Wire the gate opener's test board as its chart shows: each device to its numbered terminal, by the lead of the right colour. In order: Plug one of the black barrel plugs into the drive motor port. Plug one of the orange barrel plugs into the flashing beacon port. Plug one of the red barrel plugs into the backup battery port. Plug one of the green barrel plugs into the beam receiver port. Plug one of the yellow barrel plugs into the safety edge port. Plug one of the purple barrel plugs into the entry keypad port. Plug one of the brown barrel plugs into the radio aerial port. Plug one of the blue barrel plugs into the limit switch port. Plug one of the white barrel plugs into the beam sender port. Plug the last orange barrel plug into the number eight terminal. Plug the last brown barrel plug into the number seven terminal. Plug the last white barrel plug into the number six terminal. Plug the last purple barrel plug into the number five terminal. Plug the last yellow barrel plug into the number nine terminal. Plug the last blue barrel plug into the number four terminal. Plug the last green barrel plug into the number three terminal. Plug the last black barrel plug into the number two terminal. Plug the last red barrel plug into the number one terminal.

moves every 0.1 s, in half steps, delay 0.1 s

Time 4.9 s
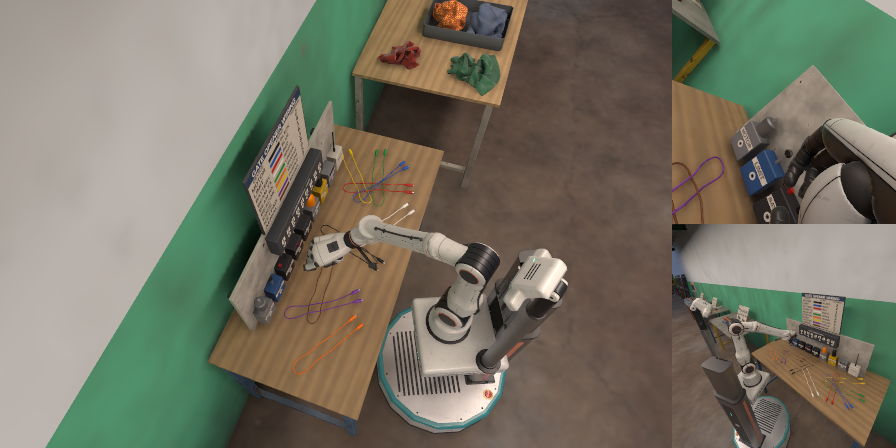C560 R465908436467594508411472463013t525542655i525591656m509562605r486557594l470556585e587809388

R599556565483482462500
R602556553482478460500
R601558545480474455500
R594562539477466451500
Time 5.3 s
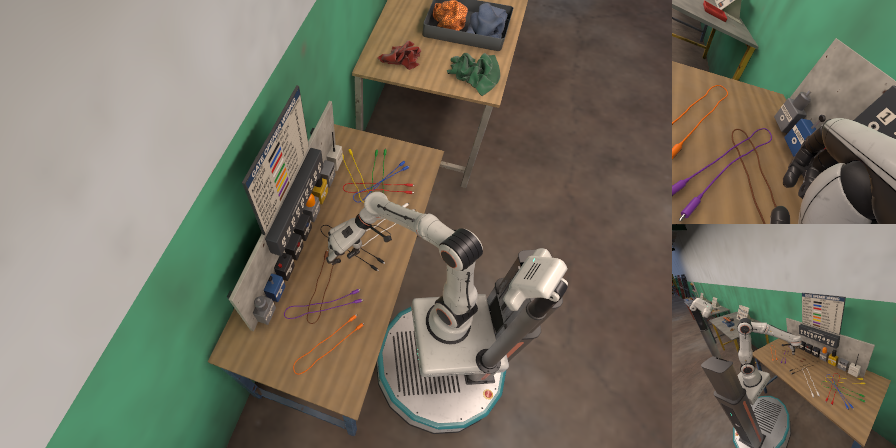C560 R489921448494599491413490452013t524542654i525591656m509562606r486557594l469555585e576811401

R578564538480460449500
R555564542483458452500
R533558539488464459500
R520556533492474468500
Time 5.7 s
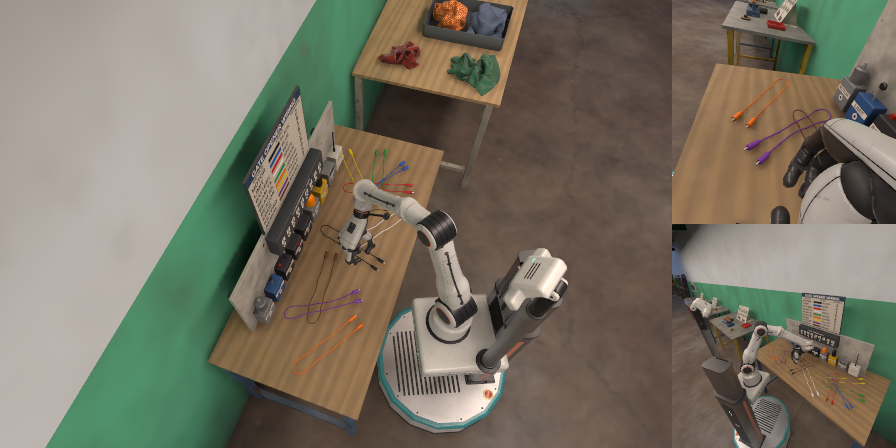C560 R507934457532593480430509430013t524542654i525591656m509562606r486557594l469555585e562820422

R512548523494486478500
R509536508494494489500
R507524497497498495500
R503510496
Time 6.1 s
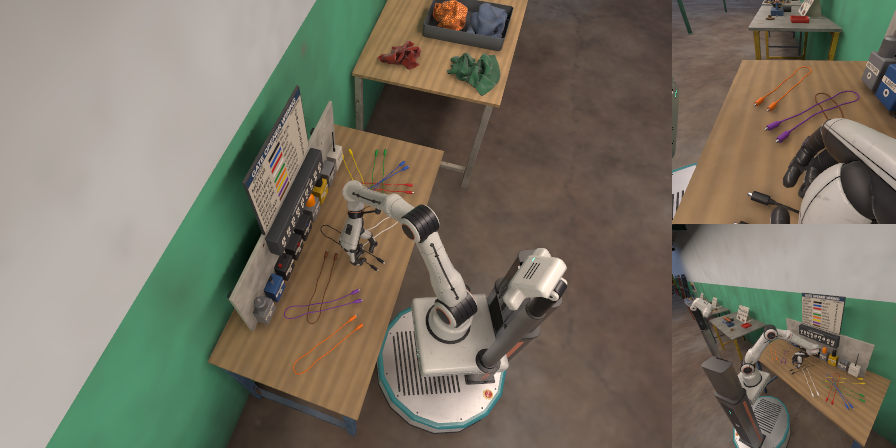C560 R512944461546586477438513423013t524542654i525591656m509562606r486557594l469555585e552830434

hold
hold
hold
hold
hold
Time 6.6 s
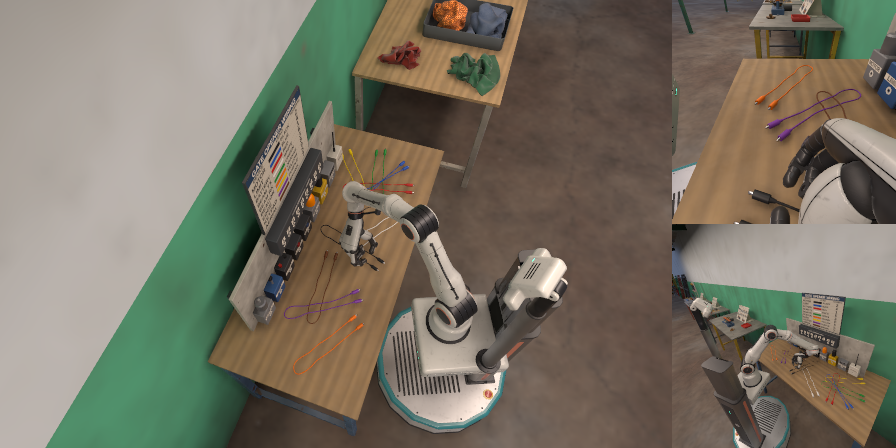C560 R512944461547586478438514423013t524542654i525591656m509562606r486557594l469555585e551831435

R501498496
hold
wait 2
R511506486
R522514474
